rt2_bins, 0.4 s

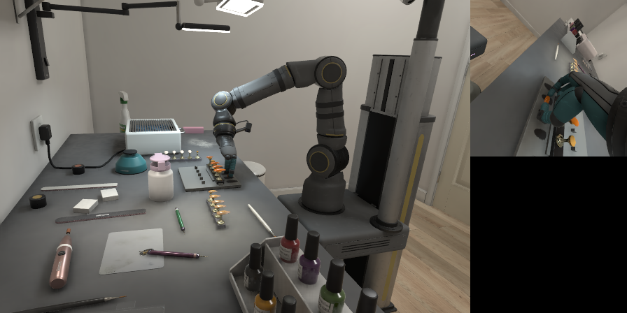R 383 20 760, 1 3 -100, 17 98 3, 9, tips 14 24 90, 15 54 91, 6 37 56. Base. Camera 611 813 1093, -28 -91 -31, -96 28 4

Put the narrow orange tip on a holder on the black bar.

0 128 127 148 128 128 124 255 128 128 128 128 128 128 128 128 128 128 128 128
